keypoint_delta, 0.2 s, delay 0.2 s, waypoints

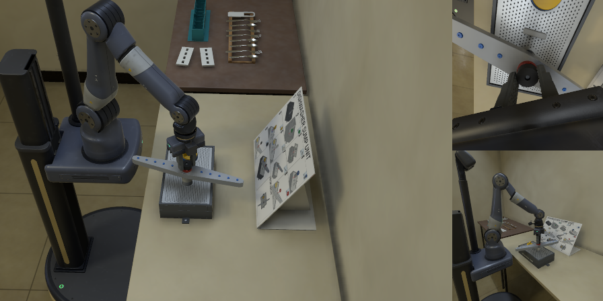R -102 1177 1175, 0 100 0, 86 0 52, 33. Base. Camera 1332, 1 69 73, 100 -2 0

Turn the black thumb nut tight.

R500499500500501542501501459 B500500500
